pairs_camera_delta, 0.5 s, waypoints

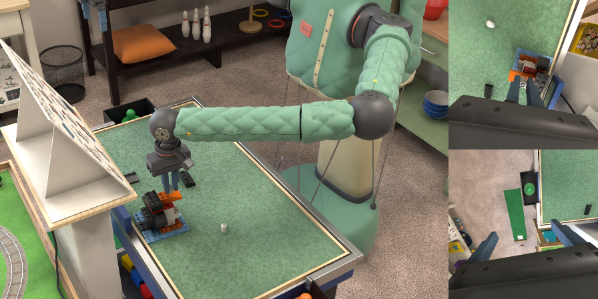R -427 -425 1898, -1 79 61, 60 49 -63, 110. L -147 103 1572, 0 79 61, -88 29 -37, 14. Base. Camera 1198, 1 -79 -61

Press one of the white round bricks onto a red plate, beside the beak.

R: position x=+0 y=+0 z=+0 rotation rx=+0.0 ry=+0.0 rz=+0.1 | L: position x=+0 y=+31 z=+10 rotation rx=-0.3 ry=+1.6 rz=+1.5 grip=-14 | base forward=+0 left=+0 turn_left=+0.0
